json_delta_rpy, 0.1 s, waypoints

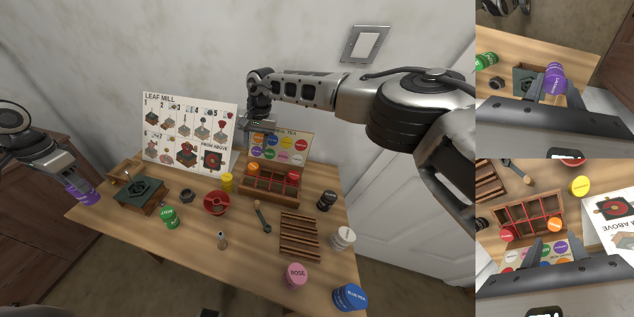R 548 17 174, -1 0 -100, 16 99 0, 48. L 316 479 167, 0 0 -100, 16 99 0, 40. Base. Head 9 43. Camera 122 12 513, 72 11 -68, 15 -99 0

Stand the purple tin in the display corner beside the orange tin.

{"right": {"position": {"x": 0.1, "y": 0.0, "z": 0.4}, "rotation": {"roll": 0.2, "pitch": -0.2, "yaw": -0.6}}, "left": {"position": {"x": 0.5, "y": 0.2, "z": 1.0}, "rotation": {"roll": 0.0, "pitch": 0.0, "yaw": 0.5}, "grip": 0.28}, "base": {"forward": -0.1, "left": 0.1, "turn_left": 0.0}, "head": {"pan": 1.0, "tilt": -0.7}}
